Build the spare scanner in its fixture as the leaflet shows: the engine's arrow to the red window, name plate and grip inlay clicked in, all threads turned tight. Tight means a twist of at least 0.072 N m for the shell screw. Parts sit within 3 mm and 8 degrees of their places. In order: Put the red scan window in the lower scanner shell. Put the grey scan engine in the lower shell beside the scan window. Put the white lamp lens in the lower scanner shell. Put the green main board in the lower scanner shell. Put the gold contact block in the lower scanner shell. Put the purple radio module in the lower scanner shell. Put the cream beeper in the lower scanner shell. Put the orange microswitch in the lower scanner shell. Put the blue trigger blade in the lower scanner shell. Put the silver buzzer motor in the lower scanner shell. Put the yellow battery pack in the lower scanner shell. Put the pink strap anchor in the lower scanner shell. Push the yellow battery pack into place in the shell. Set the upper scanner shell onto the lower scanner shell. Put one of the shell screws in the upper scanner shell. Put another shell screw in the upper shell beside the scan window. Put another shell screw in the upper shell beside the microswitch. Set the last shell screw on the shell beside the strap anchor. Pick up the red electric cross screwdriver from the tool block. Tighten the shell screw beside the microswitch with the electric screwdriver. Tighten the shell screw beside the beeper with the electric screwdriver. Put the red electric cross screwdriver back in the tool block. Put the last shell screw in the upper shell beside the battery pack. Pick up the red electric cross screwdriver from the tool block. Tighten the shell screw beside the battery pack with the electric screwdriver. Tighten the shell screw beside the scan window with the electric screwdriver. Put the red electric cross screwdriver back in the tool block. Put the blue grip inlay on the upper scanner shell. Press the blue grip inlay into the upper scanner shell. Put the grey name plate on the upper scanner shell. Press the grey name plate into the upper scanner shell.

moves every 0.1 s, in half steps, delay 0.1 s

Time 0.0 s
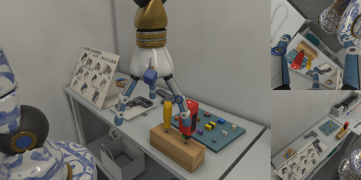C524 R507556339500600500419500558142t500418647i571541647m429541647e429477326

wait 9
R500500503
R499504520t500506500i495497500m505497500
R496510541t500512500i490494500m510494500
R492516570500502500500t500511500i490494500m510494500
R491520593t500509499i491495499m509495499
R490524606t500506500i491495500m509495500
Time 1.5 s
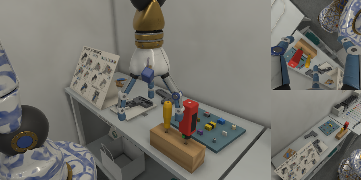C524 R506558348500600499419500559127t500429647i562535647m438536647e430476327

R489524607502502501500t500505500i490495500m510495500
R490526606t500506500i490494500m510494500
R493530605503502500500t500507500i490494500m510494500
R493534605503504500500t500508500i490494500m510494500
R494536604t500508500i490494499m510494499
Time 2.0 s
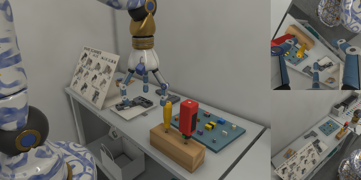C524 R504565377500600499420501560099t500438647i548528647m452528647e439476337

R496540602503502500500t500508500i490494496m510494496
R500542601503502500500t500508500i490494491m510494491
R501546599503502500500t500509500i489494487m511494487
R503550598503502500500t500510498i490494490m510494490
R505552595t500512492i490494494m510494494
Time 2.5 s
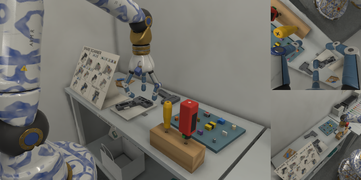C524 R504577407500600499422500562062t500452647i530517636m470517636e453482357

R505556595503502500500t500512489i490495498m510495498
R506558590503504500500t500512488i493496499m507496499
R509560587t500510493i495497500m505497500
R510560583501502498500t500508497i496498500m504498500
R509554574501502498500t500506499i497498500m503498500
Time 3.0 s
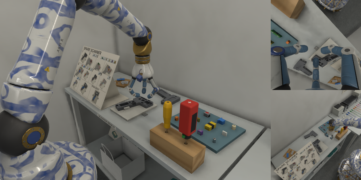C524 R505591430499600499423500564034t500470634i519511633m481511633e461491373

R507538553t500505500
R505524531t500505500
R504512514503502500500t500502500
R502502504t500504498i495497497m505497497
Rt500502500i500500501m500500501
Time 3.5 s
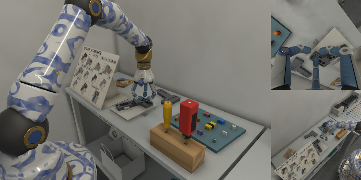C524 R507601442500600499424500565024t500478633i516509633m484509633e465501384

Rt500503499i498499499m502499499
Rt500502500i502501501m498501501 B501500499
Rt500501500 B505499493
Ri502501501m498501501 B513498482
B522497470
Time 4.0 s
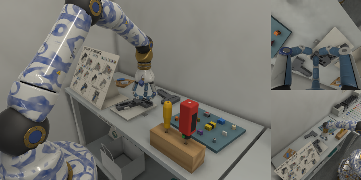C524 R508600442500600500425500566020t500481632i515509632m485509632e466500384

B529495461
B534494455
B535494452
B534494454
B530495459
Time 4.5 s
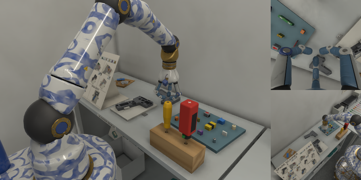C524 R537601440500600500435500576022t500481632i516509633m484509633e487500388

B524497468
B516498480
B507499492
hold
hold
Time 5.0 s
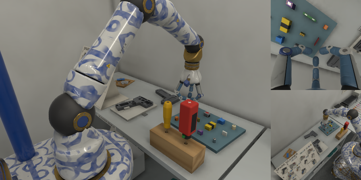C524 R556601435499600500443500582022t500481632i516509633m484509633e501500389

hold
hold
hold
R501514503
R503530504
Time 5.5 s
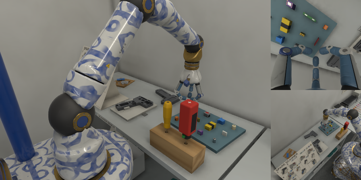C524 R556601435500600500443500582022t500481632i516509633m484509633e501500389

R501534503
R500528500
R500516500
R500506500
hold
